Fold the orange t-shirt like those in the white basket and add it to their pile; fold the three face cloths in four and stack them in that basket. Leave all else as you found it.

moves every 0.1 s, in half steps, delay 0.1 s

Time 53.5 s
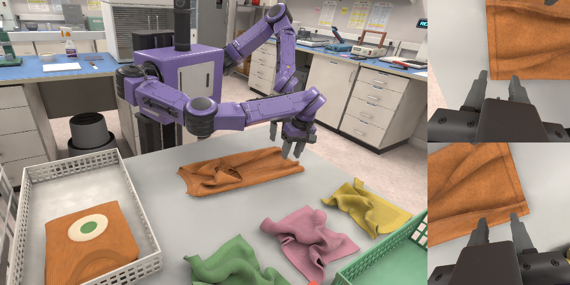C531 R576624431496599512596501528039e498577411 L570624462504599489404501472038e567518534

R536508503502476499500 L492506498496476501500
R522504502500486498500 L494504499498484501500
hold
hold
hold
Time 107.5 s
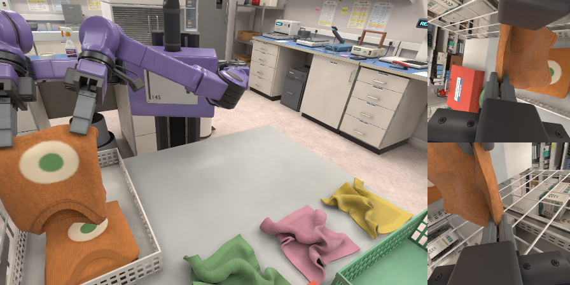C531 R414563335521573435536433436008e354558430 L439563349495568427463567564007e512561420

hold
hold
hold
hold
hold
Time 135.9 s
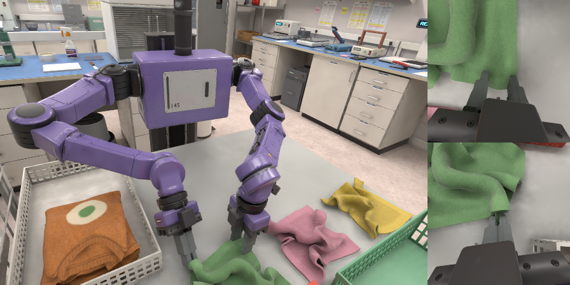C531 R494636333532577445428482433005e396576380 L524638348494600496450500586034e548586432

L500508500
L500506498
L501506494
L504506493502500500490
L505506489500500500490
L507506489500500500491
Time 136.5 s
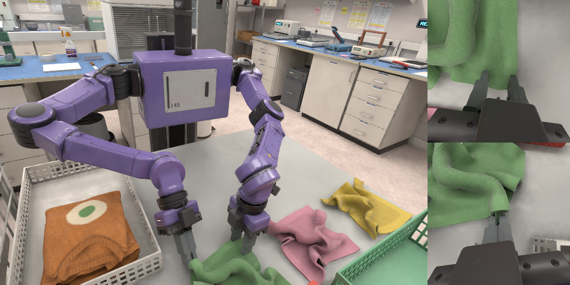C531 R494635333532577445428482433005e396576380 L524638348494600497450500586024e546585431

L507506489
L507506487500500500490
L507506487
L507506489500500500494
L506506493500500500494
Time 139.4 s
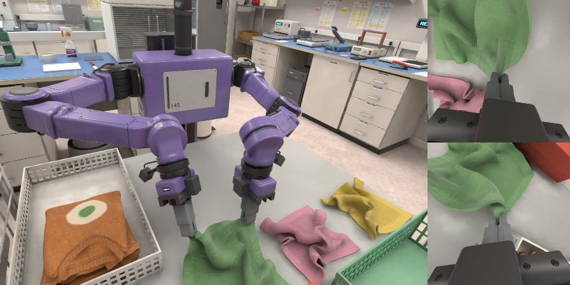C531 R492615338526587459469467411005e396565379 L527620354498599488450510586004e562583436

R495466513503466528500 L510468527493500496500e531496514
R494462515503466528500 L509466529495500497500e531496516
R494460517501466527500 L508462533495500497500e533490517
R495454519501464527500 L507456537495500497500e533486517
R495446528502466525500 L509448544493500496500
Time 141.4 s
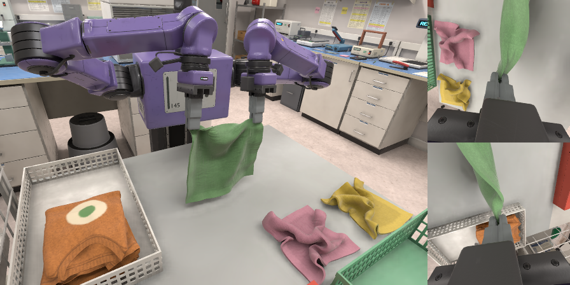C531 R491571384499597474549478416005e409530387 L534577408505597477451522584004e595554467

R503488538 L503488536
L502494517
hold
hold
hold
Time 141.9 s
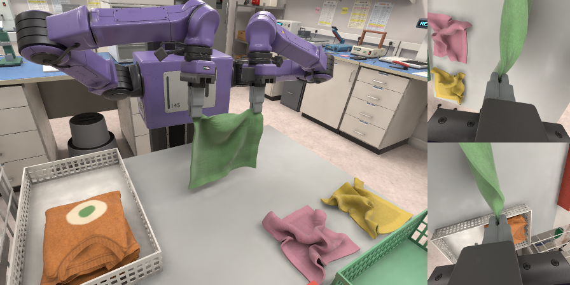C531 R491569390498597475549479415005e410528388 L534575415503598479450520584004e596553470

R500500502
hold
hold
hold
R500500500
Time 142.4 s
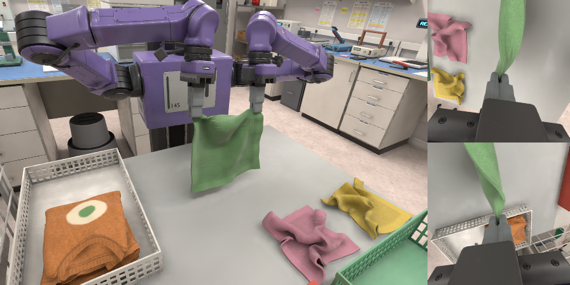C531 R491570390498597475549479415005e410528388 L534575415503598479450520584004e596553470

hold
hold
hold
hold
hold
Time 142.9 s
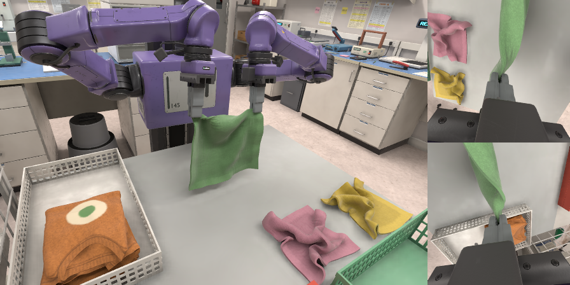C531 R491570390498597475549479415005e410528388 L534575415503598479450520584004e596553470

hold
hold
hold
hold
hold
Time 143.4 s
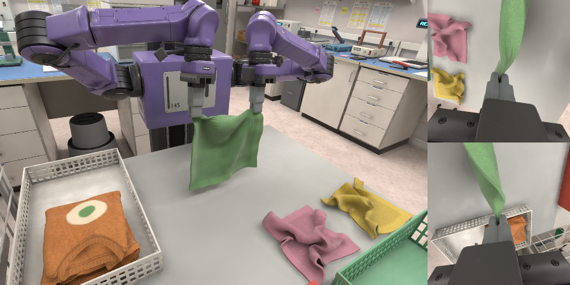C531 R491570390498597475549479415005e410528388 L534575415503598479450520584004e596553470

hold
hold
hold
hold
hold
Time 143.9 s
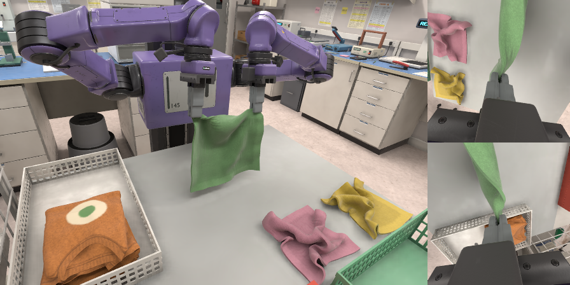C531 R491570390498597475549479415005e410528388 L534575415503598479450520584004e596553470

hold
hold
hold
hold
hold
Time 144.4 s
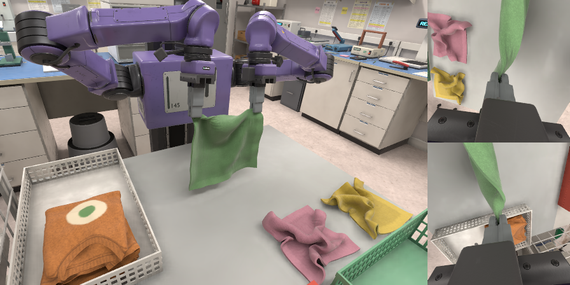C531 R491570390498597475549479415005e410528388 L534575415503598479450520584004e596553470

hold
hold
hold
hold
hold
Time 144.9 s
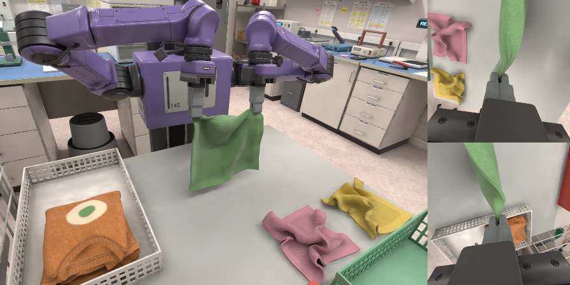C531 R491570390498597475549479415005e410528388 L534575415503598479450520584004e596553470

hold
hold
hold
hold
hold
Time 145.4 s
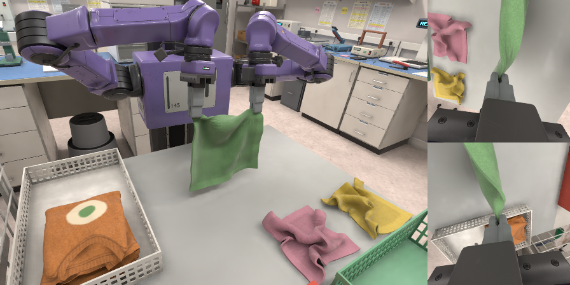C531 R491570390498597475549479415005e410528388 L534575415503598479450520584004e596553470

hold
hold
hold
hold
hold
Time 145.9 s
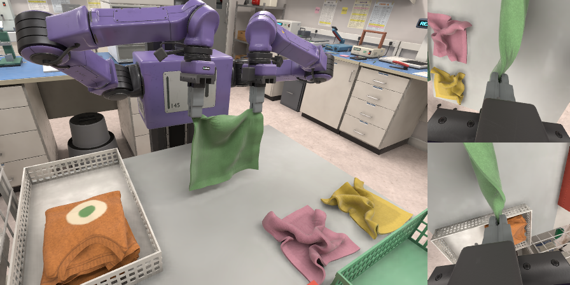C531 R491570390498597475549479415005e410528388 L534575415503598479450520584004e596553470

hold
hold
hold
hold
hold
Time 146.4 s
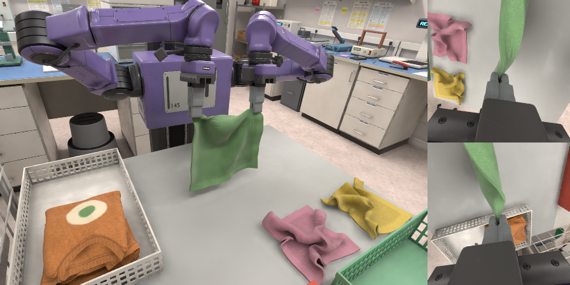C531 R491570390498597475549479415005e410528388 L534575415503598479450520584004e596553470

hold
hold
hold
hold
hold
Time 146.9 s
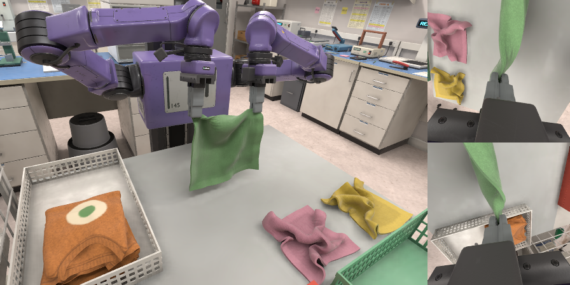C531 R491570390498597475549479415005e410528388 L534575415503598479450520584004e596553470

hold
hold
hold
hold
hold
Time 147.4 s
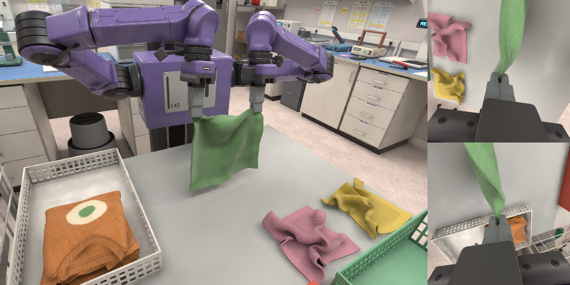C531 R491570390498597475549479415005e410528388 L534575415503598479450520584004e596553470

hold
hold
R501510488 L508510492
R502520476500500498500 L517524484499500498500
R502538469503500497500 L521542481e508540500
R499552473503498495500 L520556485e506548500
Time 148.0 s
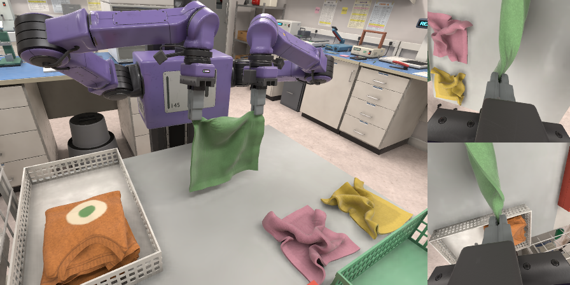C531 R491572387499597476549479415005e410530387 L536578413504598479450521584004e597556470

R494562492503498497500 L509564496500500498500e510552502
R488564514502498499500 L497566512
R478554536505500503500 L483556533504502501500
R470544554507500504500e485514496 L475546549507500504500
R463538563511500507500e484510500 L469538558511500507500
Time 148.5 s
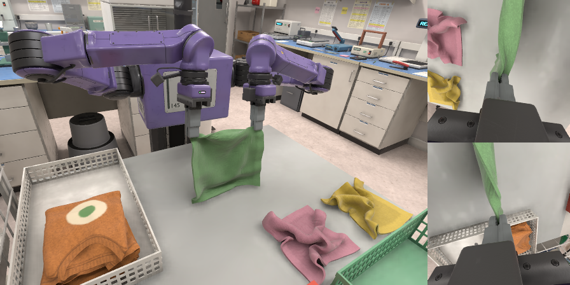C531 R489583389500598478550481415005e407536384 L536589415504598480451520585004e598563471

R462536569513500507500e484508500 L466536561513500507500
R462540567515500508500e487508501 L463538563515500508500
R463544565516500508500e490508499 L466542561516500508500
R466548561516500510500e493514494 L466546559518500509500
R467552558518500511500 L469550556518500511500
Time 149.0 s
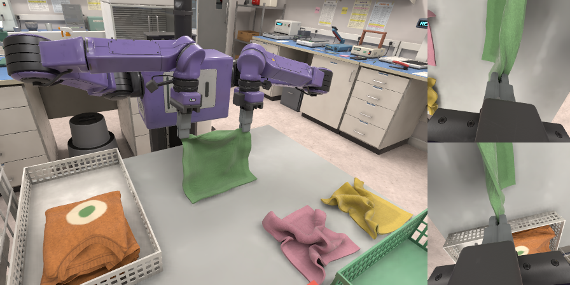C531 R481592402495599487550492414005e404538384 L529598428499599489450509586004e599566474

R470558552520500511500 L470558554520500511500
R474564547522500512500 L471564550522500512500e504546507
R477568542524500512500 L474570547523500514500
R480568536523500514500 L477570542523500514500
R488558522523500514500 L484560529523500514500
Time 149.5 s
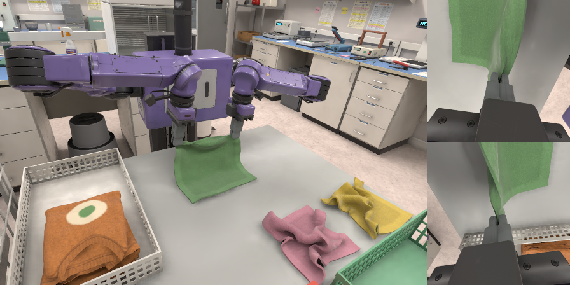C531 R475606413486599503550510414005e405544381 L522612439490599505450491586004e600575476

R497546503522500512500 L493544511524500512500
R512532476522500512500e519538484 L507528487524500512500
R526522453520500511500 L519518468522500512500
R531514444518500509500 L523510458518500511500e495516495
R530506448513500507500 L523506460513500507500e496512493
